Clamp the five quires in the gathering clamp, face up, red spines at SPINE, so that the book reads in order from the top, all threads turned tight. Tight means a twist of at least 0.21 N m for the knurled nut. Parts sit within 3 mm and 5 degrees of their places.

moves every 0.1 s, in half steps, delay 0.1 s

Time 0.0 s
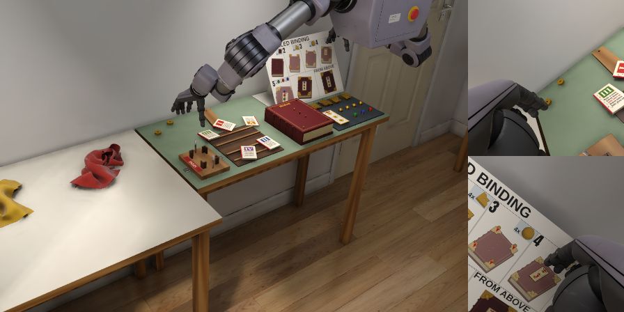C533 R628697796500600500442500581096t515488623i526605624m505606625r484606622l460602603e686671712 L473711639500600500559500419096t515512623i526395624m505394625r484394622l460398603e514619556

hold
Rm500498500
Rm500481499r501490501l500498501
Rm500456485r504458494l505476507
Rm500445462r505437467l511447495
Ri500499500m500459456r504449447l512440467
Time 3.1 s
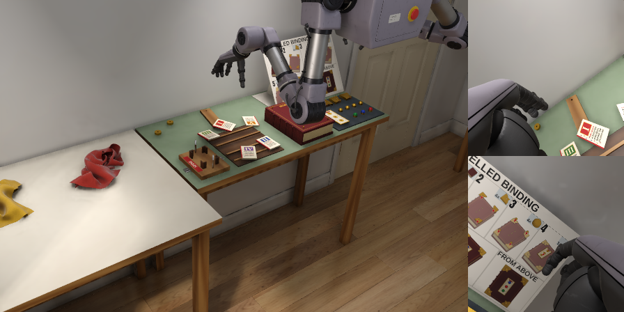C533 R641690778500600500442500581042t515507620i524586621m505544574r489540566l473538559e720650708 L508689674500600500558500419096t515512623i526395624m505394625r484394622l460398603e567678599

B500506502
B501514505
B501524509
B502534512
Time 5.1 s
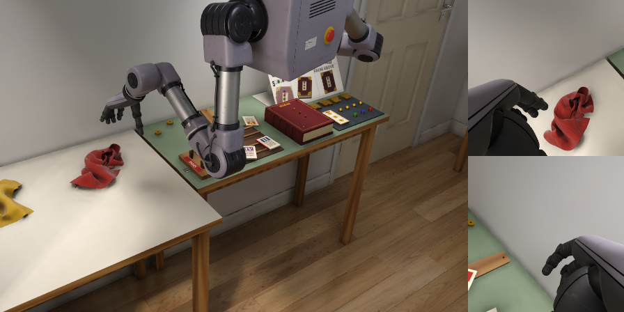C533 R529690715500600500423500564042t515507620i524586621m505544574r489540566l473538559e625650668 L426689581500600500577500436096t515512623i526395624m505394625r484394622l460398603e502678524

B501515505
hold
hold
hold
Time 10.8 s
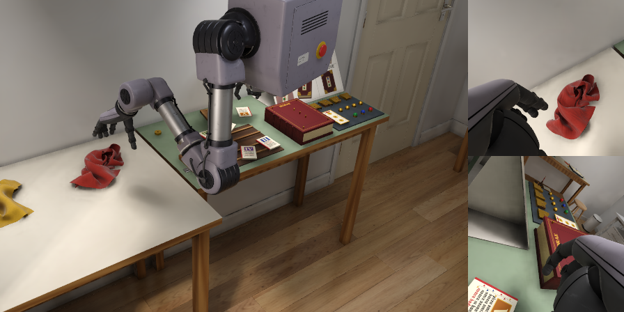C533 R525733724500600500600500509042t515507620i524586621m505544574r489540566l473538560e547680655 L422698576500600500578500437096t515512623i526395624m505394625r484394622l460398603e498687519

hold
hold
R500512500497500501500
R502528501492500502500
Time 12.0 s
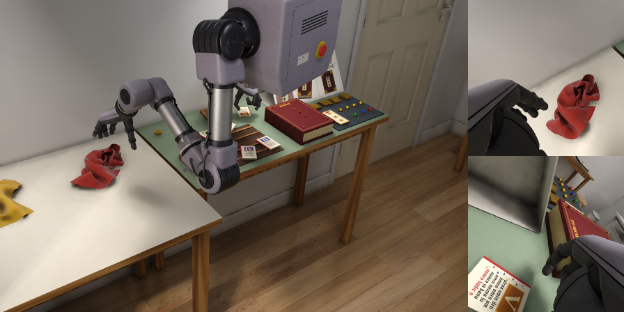C533 R525746724498599486600503509042t515507620i524586621m505544574r489540566l473538560e542676661 L422698576500600500578500437096t515512623i526395624m505394625r484394622l460398603e499687519

R501500503499488502500
R499500504501476503500
R499500504503460507500
R498498506504446508500
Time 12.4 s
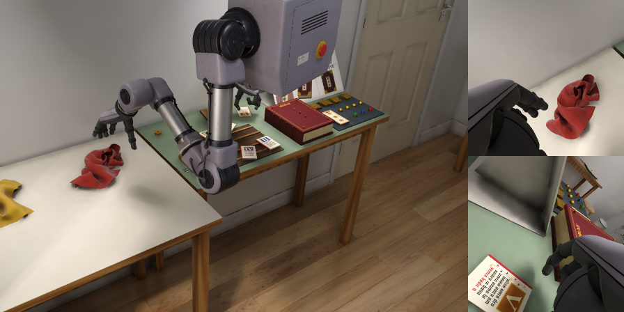C533 R525746725498599486597505525042t515507620i524586621m505544574r489540566l473538560e545678658 L422698576500600500578500437096t515512623i526395624m505394625r484394622l460398603e499687519

R499500509504438508500
R498500511504436508500
R499500512504434508500
R501500510504432508500
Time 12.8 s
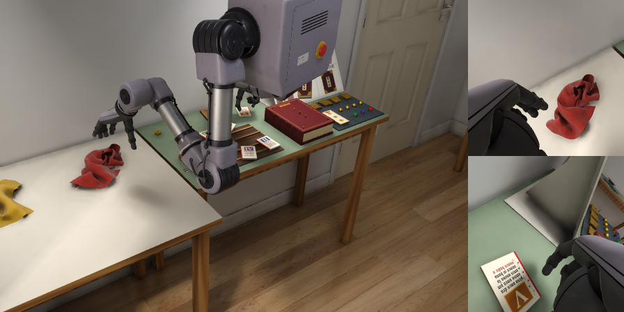C533 R525746727499599488574509566042t515507620i524586621m505544574r489540566l473538560e555684650 L422698576500600500578500437096t515512623i526395624m505394625r484394622l460398603e498687519

R499500509504432508500
R499500509504434508500
R498500511504434508500
R501500510504432508500
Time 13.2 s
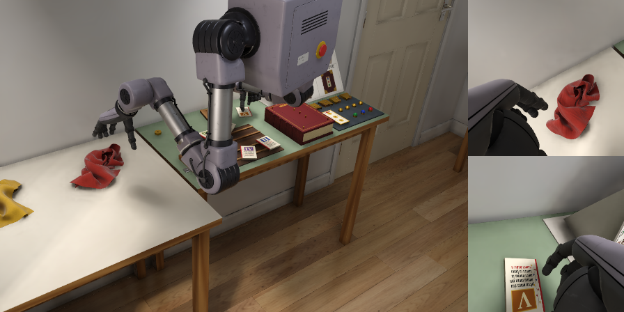C533 R524746729499600490538509592042t515507620i524586621m505544574r489540566l473538560e564686646 L422698576500600500578500437096t515512623i526395624m505394625r484394622l460398603e498687518

R501500510503434507500
R501500510504434505500
R498500511504432505500
R498502511503432507500
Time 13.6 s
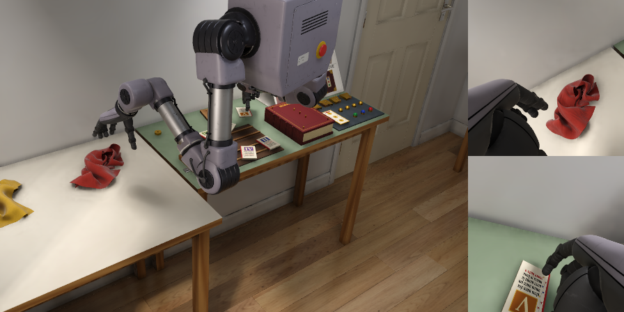C533 R524746731500600493484507598042t515507620i524586621m505544574r489540566l473538560e579685647 L422698576500600500578500437096t515512623i526395624m505394625r484394622l460398603e498687518

R499500512503432507500
R499500512504432505500
R498498511504432505500
R498500511502432504500
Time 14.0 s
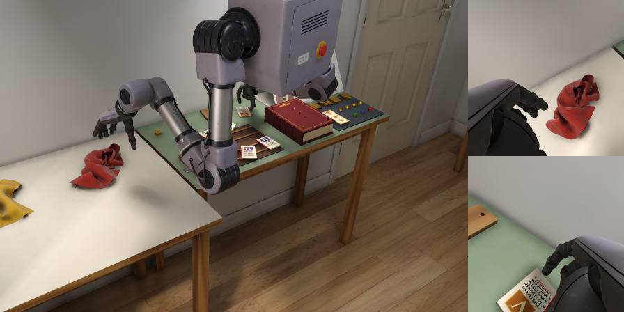C533 R523746733500600496438503579042t515507620i524586621m505544574r489540566l473538560e587681653 L422698576500600500578500437096t515512623i526395624m505394625r484394622l460398603e498687518

R499500512502434504500
R498498511502432504500
R498498511501430503500
R499500509502434501500
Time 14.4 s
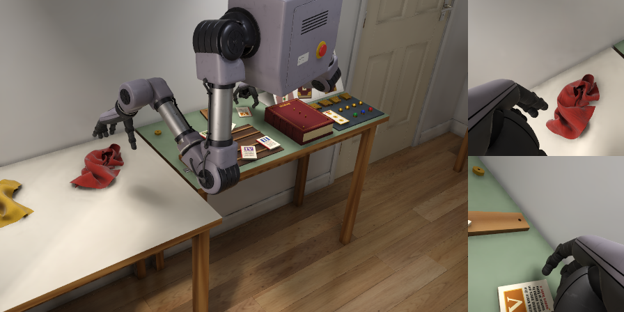C533 R523746735499600498411501545042t515507620i524586621m505544574r489540566l473538560e589677661 L422698576500600500578500437096t515512623i526395624m505394625r484394622l460398603e499687518

R499500509502434501500
R500502507502438501500
R501500510502452501500
R501500506500468500500
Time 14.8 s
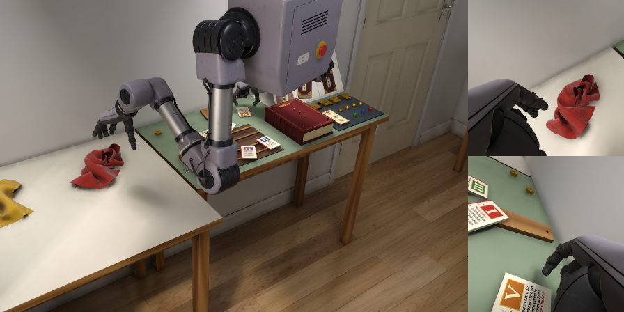C533 R523746738499600499400499498042t515507620i524586621m505544574r489540566l473538560e582671673 L422698576500600500578500437096t515512623i526395624m505394625r484394622l460398603e499687519

R502502501500482500500
hold
hold
R500500500
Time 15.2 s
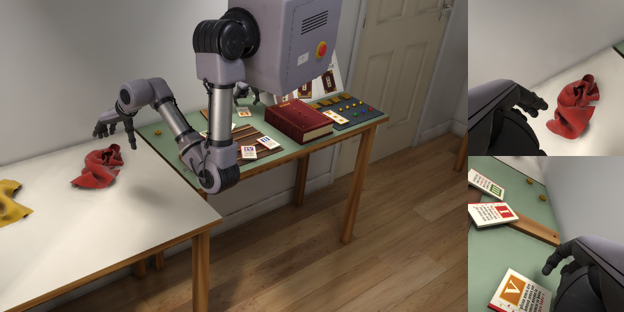C533 R523746738499600500400499490042t515507620i524586621m505544574r489540566l473538560e580671675 L422698576500600500578500437096t515512623i526395624m505394625r484394622l460398603e499687519

R498502499
R497512491
R495524482
R494534477498502499500
R493534481
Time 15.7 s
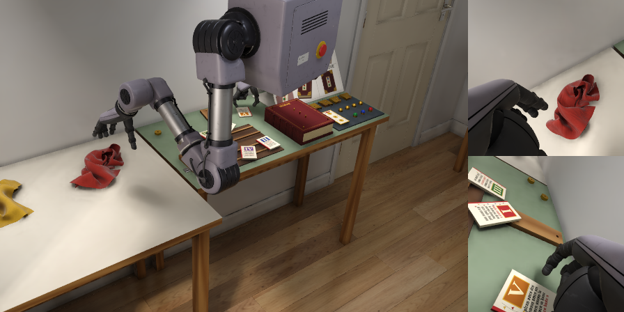C533 R523749736499600499400499490042t515507620i524586621m505544574r489540566l473538560e579672674 L422698576500600500578500437096t515512623i526395624m505394625r484394622l460398603e499687519

R495528489
R499520497
R500512500
hold
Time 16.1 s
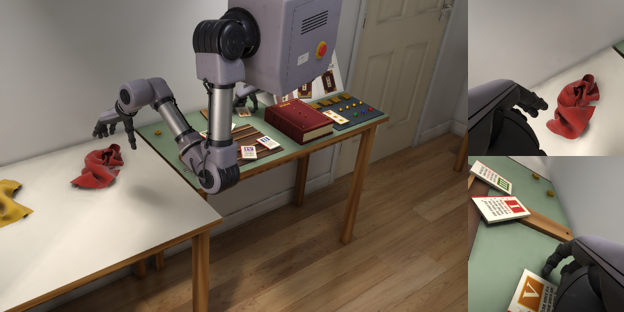C533 R522755733500600499400500491042t515507619i524586621m505544574r489540566l473538560e576673672 L422698576500600500578500437096t515512623i526395624m505394625r484394622l460398603e499687519

hold
R499510497t499502498i500498498
R499516497t499505493i500495493
hold
R501512496t500505493i500495493
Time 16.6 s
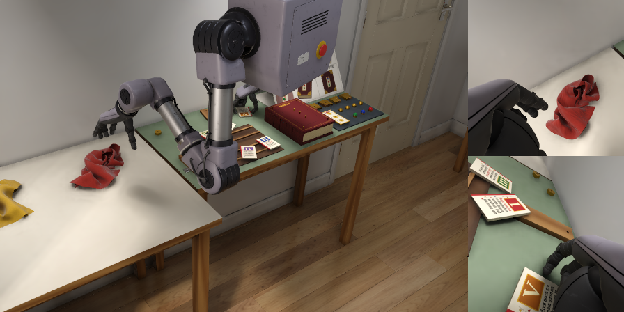C533 R522756734500600499400500491038t516510615i524583616m505544574r489540566l473538560e574673672 L422698576500600500578500437096t515512623i526395624m505394625r484394622l460398603e499687519

Rt500505495i500495495
Rt500506501i499494500m500500499r500500499l500500499
Rt500504502m500500498r500500498l500500498
Rt500505499i499493499m500500497r500500497
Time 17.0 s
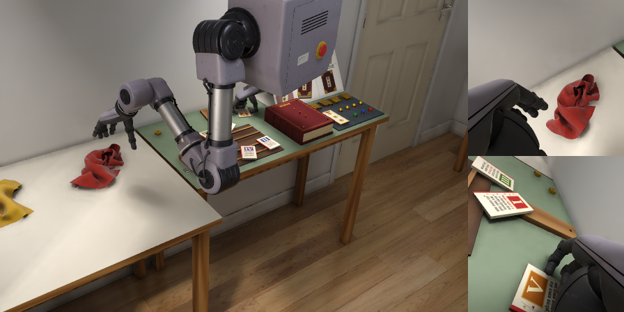C533 R522757733500600499400500491034t515513611i524581612m505544574r489540566l473538559e574673672 L422698576500600500578500437096t515512623i526395624m505394625r484394622l460398603e499687519

Rt500506498m500500497l500500498
R500500500r500500498
R500486500501502498500
R498474496501508498500
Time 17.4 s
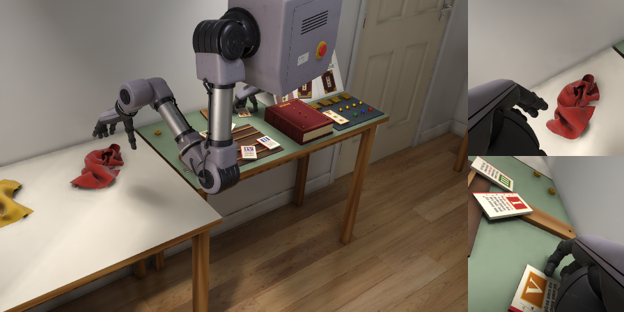C533 R522756733500600499400500492032t515514611i524578612m505544570r489540563l473538557e575673672 L422698576500600500578500437096t515512623i526395624m505394625r484394622l460398603e499687519

R496470492500526500500
R492470490500544500500t501506499i499494499m500500499r500501499l500501499
R491474484500558500500
R489480483500564500500t501508498i499493498m500500498r500501499l500501499
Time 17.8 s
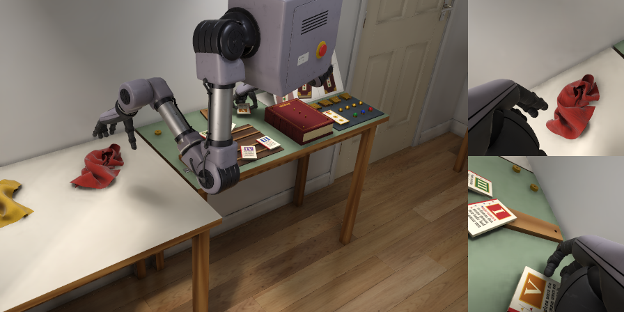C533 R520749731501600499402501520032t515514611i524578612m505544570r489541562l473538556e585676664 L422698576500600500578500437096t515512623i526395624m505394625r484394622l460398603e498687518

R491484482500566500500
R491486484502566501500t501509498i499491497m500500498r500500498l500500499
R491486484502568501500
R492486483500568500500t502511498i499490497m500500498l500500498
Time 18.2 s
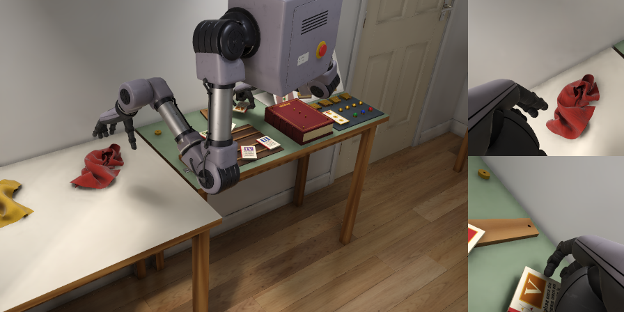C533 R519746728500600499423501564032t514514610i524578612m505544568r488541560l473539555e587682651 L422698576500600500578500437096t515512623i526395624m505394625r484394622l460398603e499687519

R492486483501568498500
R491486482501568498500t502512498i499488496r500501499
R491488482501566498500
R491486482501568498500t502514498i499487496m500501499r500501498l500501499
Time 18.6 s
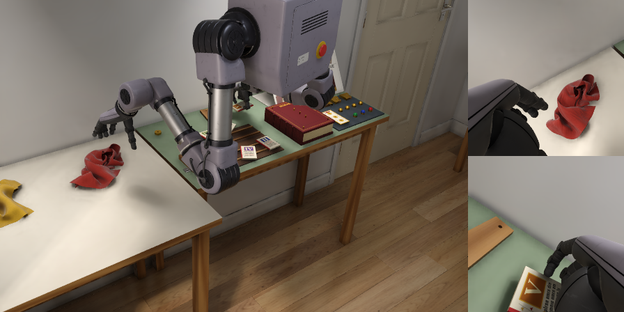C533 R517743724500600499462500592032t515514610i524578612m505544566r488542559l473539553e580686640 L422698576500600500578500437096t515512623i526395624m505394625r484394622l460398603e499687519

R491486482499568497500
R489488483498568499500t502515497i499485495m500501498l500501499
R489488483498568499500t503516496r500500499l500500499
R491486482499566497500t503517496i499484494m500500498l500500499
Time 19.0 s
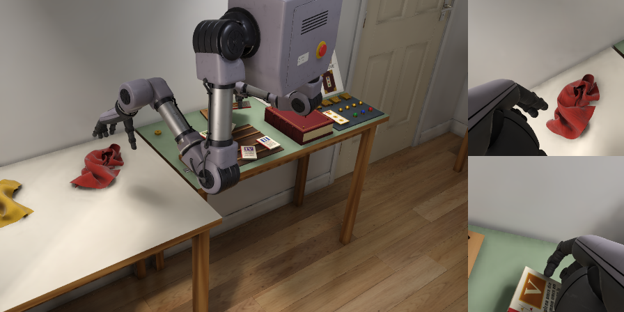C533 R515740721499600499504501600032t515515611i524578612m505545565r488542557l472540552e570688635 L422698576500600500578500437096t515512623i526395624m505394625r484394622l460398603e499687519

R491486482499568497500
R491486482499568497500
R491486484499568497500
R491486482498568499500
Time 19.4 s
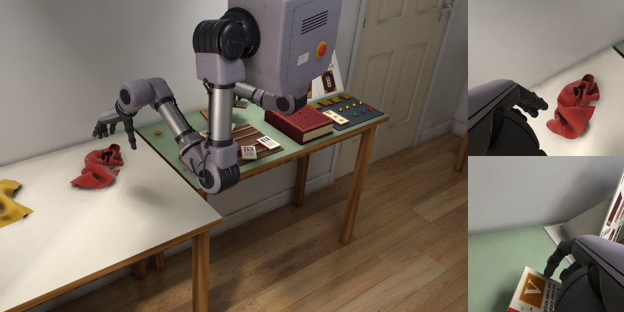C533 R513737716500600500556500583032t515515611i524578612m505545563r488542557l472540552e554687634 L422698576500600500578500437096t515512623i526395624m505394625r484394622l460398603e499687519

R491486482498568499500
R492486483498566499500
R491486484498564499500
R491488484497558498500
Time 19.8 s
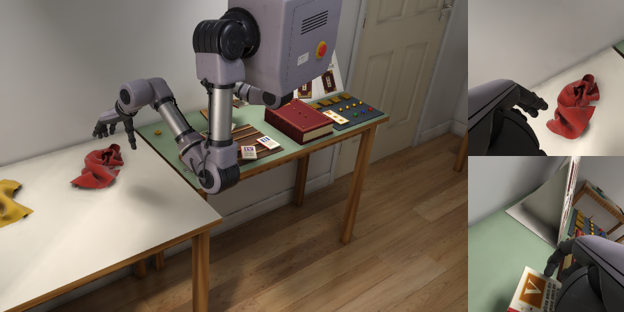C533 R512734713500600501585500552032t515515611i524578612m505545563r488542557l472540552e545685637 L422698576500600500578500437096t515512623i526395624m505394625r484394622l460398603e499687519

R492490487497546498500
R496494492498532499500
R498498496498518499500
hold
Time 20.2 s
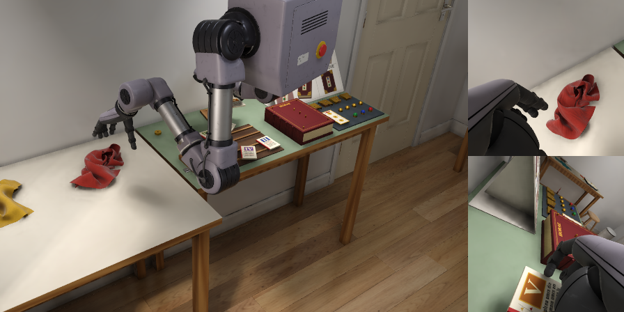C533 R511732711500600500597500524032t515515611i524578612m505545563r488542557l472540552e539682642 L422698576500600500578500437096t515512623i526395624m505394625r484394622l460398603e499687519

hold
hold
hold
B496504503
B490512508
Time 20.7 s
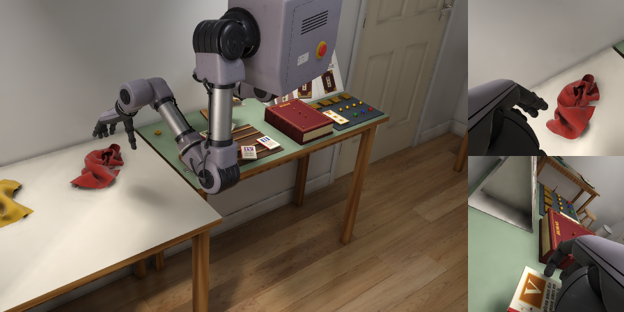C533 R511732711501600499597499523032t515515611i524578612m505545563r488542557l472540552e538681643 L422698576500600500578500437096t515512623i526395624m505394625r484394622l460398603e499687519

R501502496 B482522514
B475532520
B469539524
B463544528
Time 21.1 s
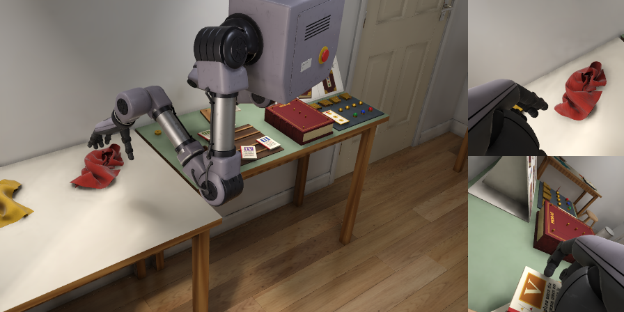C533 R504732697501600499596499527032t515515611i524578612m505545563r488542557l472540552e535681633 L422698558500600500580500440096t515512623i526395624m505394625r484394622l460398603e501687507

B459548531
B458550533
R500500500502500501500 B458551533
B458551533
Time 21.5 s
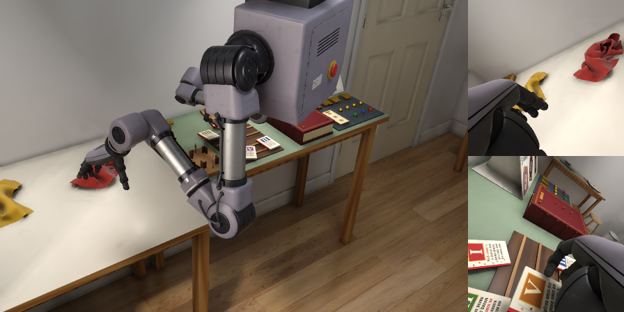C533 R494732666501600499593499536032t515515611i524578612m505545563r488542557l472540552e531681606 L425698520500600500586500448096t515512623i526395624m505394625r484394622l460398603e508687477

B460548531
B463544528
B468538524
B474532520
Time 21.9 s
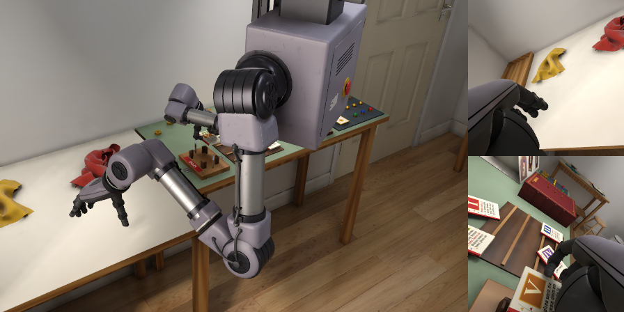C533 R486732632501600500589500545032t515515611i524578612m505545563r488542557l472540552e529681573 L432698480500600500590500457096t515512623i526395624m505394625r484394622l460398603e519687442

B481523515
B488515510
hold
hold
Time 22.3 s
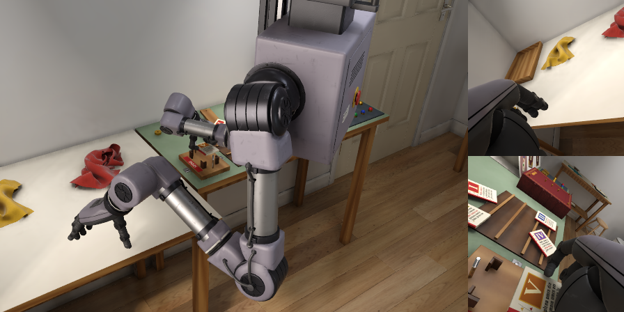C533 R485732621501600500588500548032t515515611i524578612m505545563r488542557l472540552e529681563 L435698468500600500591500460096t515512623i526395624m505394625r484394622l460398603e524687433

hold
hold
hold
hold
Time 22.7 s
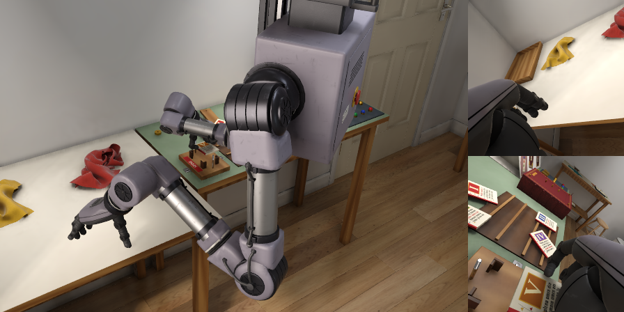C533 R484732622501600500588500548032t515515611i524578612m505545563r488542557l472540552e529681564 L434698469500600500591500460096t515512623i526395624m505394625r484394622l460398603e523687433

R499500502
R496502509
R493502522
R487502534
R484506542
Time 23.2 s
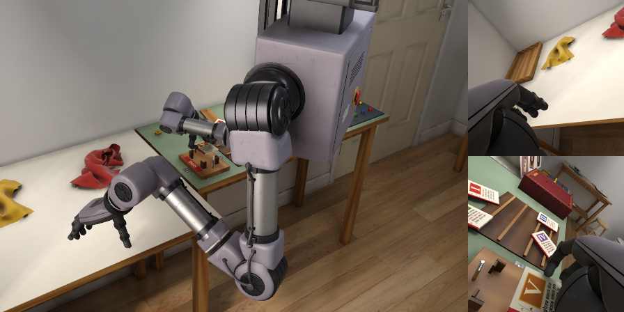C533 R484732624501600500588500548032t515515611i524578612m505545563r488542557l472540552e528681565 L434698468500600500591500460096t515512623i526395624m505394625r484394622l460398603e523687433

R484506538
R489504527
R496502514
R498500506501500503500
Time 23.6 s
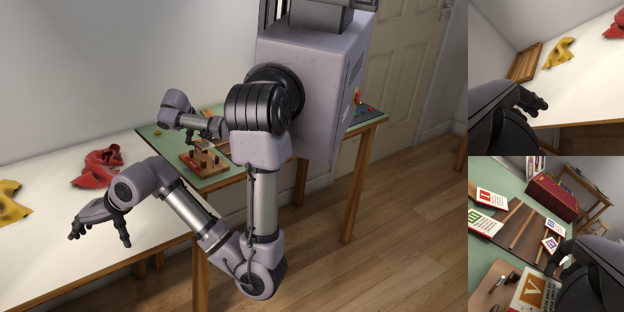C533 R481734631501600500588500548032t515515611i524578612m505545563r488542557l472540552e523677571 L434698468500600500591500460096t515512623i526395624m505394625r484394622l460398603e523687433

R500500500
hold
R501500498502500501500
R508506498508502503500
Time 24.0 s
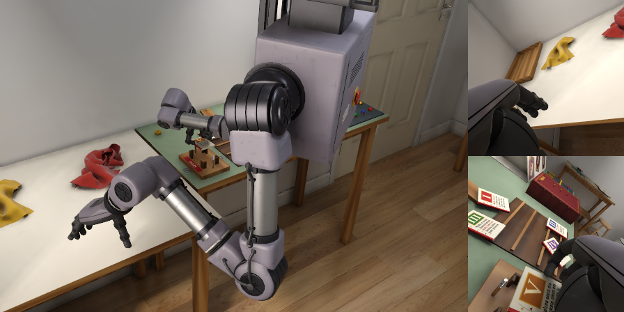C533 R480734632500600500588500548032t515515611i524578612m505545563r488542557l472540552e524677572 L434698468500600500591500460096t515512623i526395624m505394625r484394622l460398603e523687433

R516516498516502506500
R513530499
R506536499505500503500
R501522503
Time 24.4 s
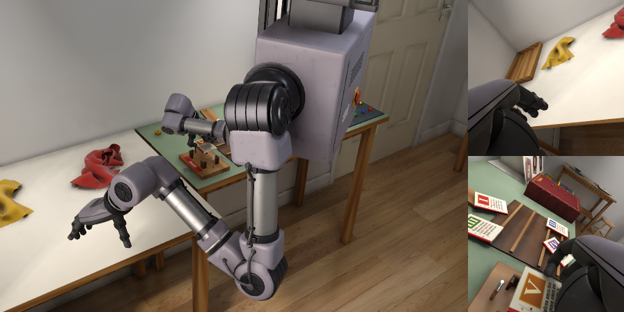C533 R483737632497600507588499547032t515515611i524578612m505545563r488542557l472540552e527680569 L435698468500600500591500460096t515512623i526395624m505394625r484394622l460398603e523687433

hold
hold
R500500500
R500504500
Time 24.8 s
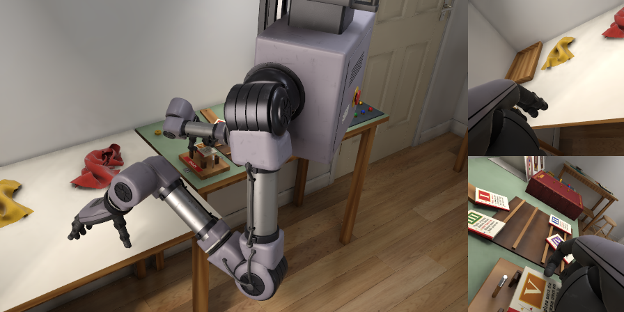C533 R483740632496600508588500547032t515515611i524578612m505545563r488542557l472540552e527680569 L434698468500600500591500460096t515512623i526395624m505394625r484394622l460398603e523687433

R501516498
R501530498
R500540500
R500544500
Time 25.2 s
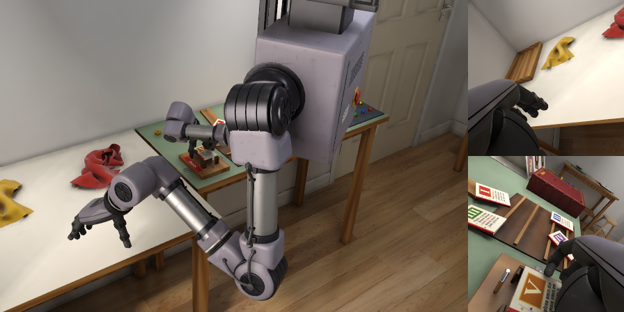C533 R483745632496600508588500547032t515514611i524578611m505545563r488542557l472540552e526679570 L434698468500600500591500460096t515512623i526395624m505394625r484394622l460398603e523687433

R500540500
R500528500
R500514500
hold
